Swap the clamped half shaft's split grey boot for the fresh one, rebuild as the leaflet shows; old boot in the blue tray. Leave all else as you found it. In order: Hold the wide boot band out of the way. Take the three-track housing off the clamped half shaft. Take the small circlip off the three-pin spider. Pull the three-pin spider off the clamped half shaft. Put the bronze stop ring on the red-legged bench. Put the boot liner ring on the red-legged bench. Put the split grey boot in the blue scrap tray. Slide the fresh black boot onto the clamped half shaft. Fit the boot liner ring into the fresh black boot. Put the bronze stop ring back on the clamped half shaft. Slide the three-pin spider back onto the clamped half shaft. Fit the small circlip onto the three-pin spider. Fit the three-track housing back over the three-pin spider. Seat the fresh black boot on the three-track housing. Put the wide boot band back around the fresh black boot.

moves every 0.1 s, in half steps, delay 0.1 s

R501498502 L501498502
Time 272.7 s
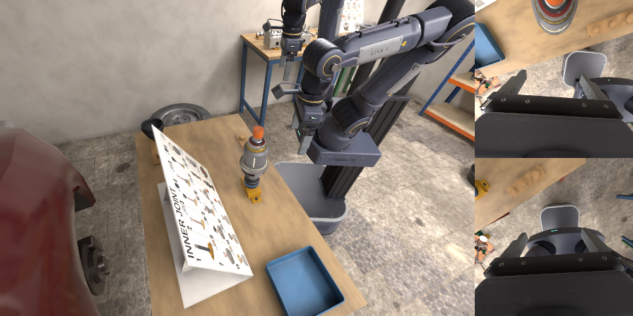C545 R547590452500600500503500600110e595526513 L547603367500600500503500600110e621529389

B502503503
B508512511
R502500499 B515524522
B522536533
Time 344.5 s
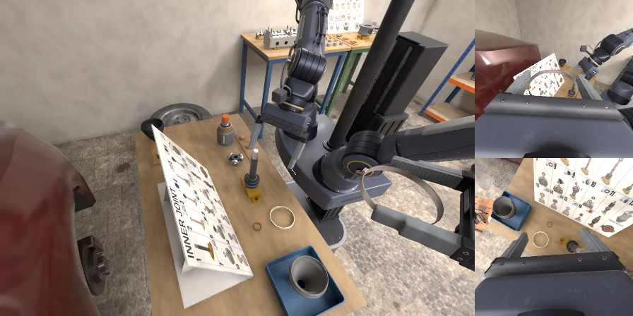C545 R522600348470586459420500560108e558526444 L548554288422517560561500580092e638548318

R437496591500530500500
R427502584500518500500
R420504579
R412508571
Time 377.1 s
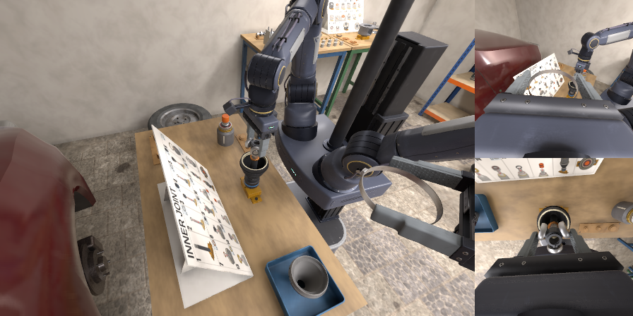C545 R516611365500600500458500591064e551531433 L548554288422518559560500580092e638547318

R502500504
R504504503e507500497
R504506503
R504508503
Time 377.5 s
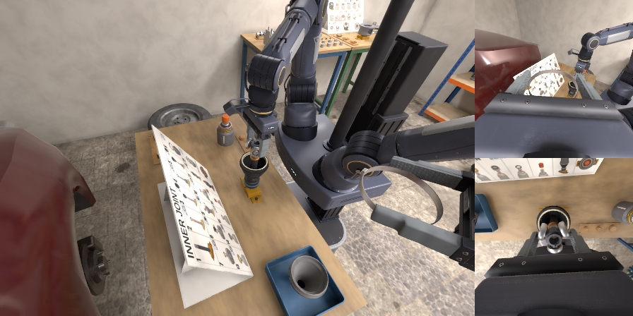C545 R516611365500600500458500591064e552531432 L548554288422517559560500580092e638548318

R502508504
R502508504
R501506502
R501508502
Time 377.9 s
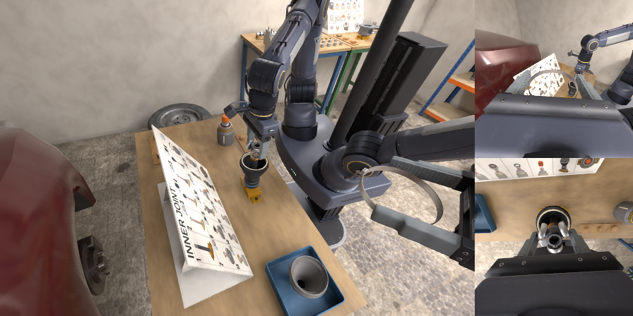C545 R517613366500600500458500591064e552531432 L548554288422517559560500580092e638548318

R502508504
R502508504
R504508503
R504508503
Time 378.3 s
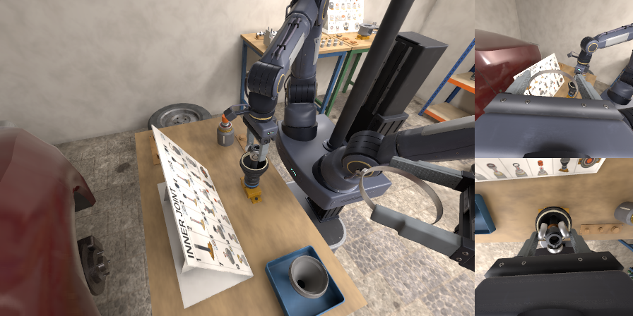C545 R517615366500600500458500591064e552531431 L548554288422518559560500580092e637548318

R504508503
R504508503
R504508503
R504508503499500498515
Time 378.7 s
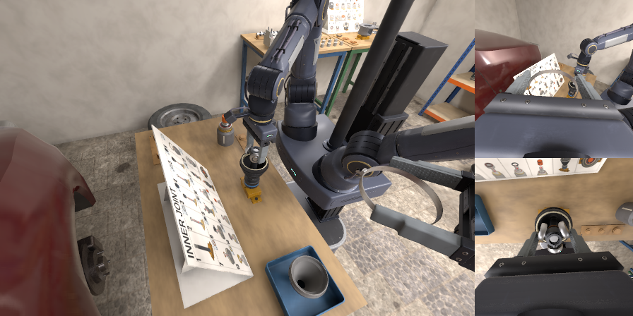C545 R517618365499600500458500591064e551531431 L548554288422518559560500580092e637548318

R504506503
R504504503
hold
hold
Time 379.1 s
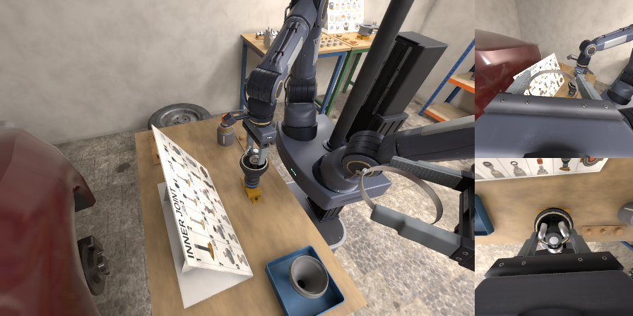C545 R517619365500600499458500591064e551532430 L548554288422518559560500580092e638548318

hold
hold
hold
hold
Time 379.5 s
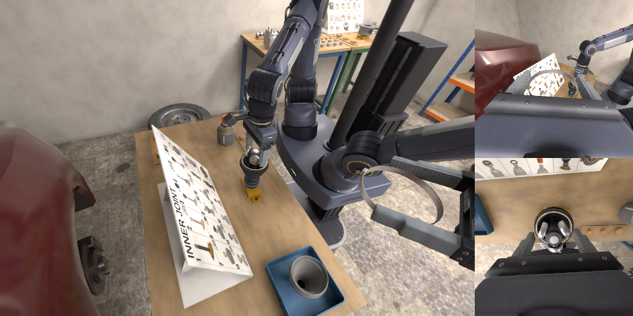C545 R517619365500600500458500591079e551532430 L548554288422517559560500580092e638548318

R499480503
R501462502500498500497
R501458502500494500500
R501466502500488500500
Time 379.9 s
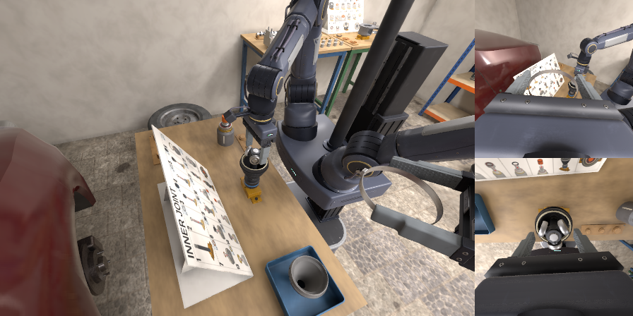C545 R517616366500600500458500591079e551531431 L548554288422517559560500580092e638548318

R501478502500476500500
R501490502500468500500
R501498502500464500500
R501498502500464500500
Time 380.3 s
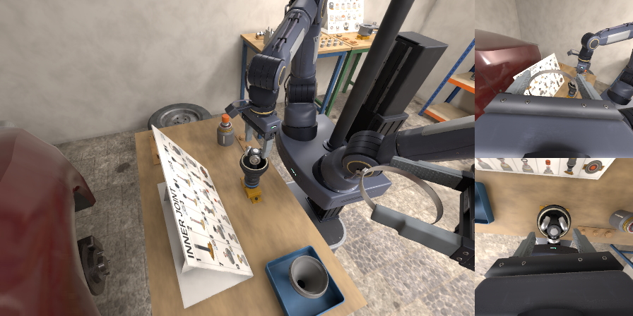C545 R517611365500600500447500585076e551531433 L548554288422517559560500580092e638548318

R501498502500462500500
R501498502500462500500
R501498502498462501500
R501498502498464501500
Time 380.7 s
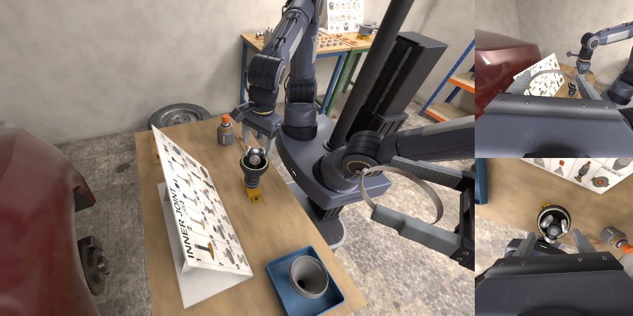C545 R517611365500600500424500565076e549531434 L548554288422517559560500580092e637548318

R500500504500462500500
R501500502500462500500
R501498502500462500500
R501498502500464500500
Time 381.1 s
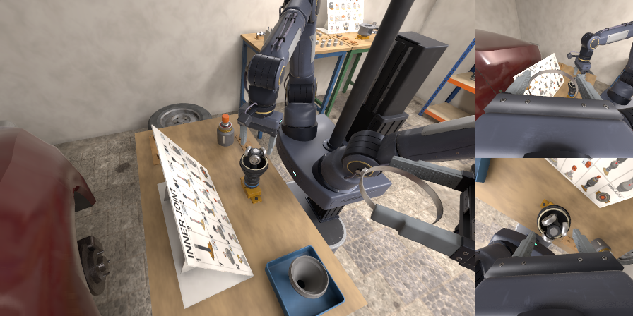C545 R517611366500600500411500546076e547531435 L548554288422517559560500580092e637548318

R501498502500464500500
R501498502500464500500
R500498504500462500500
R502498504500462500500
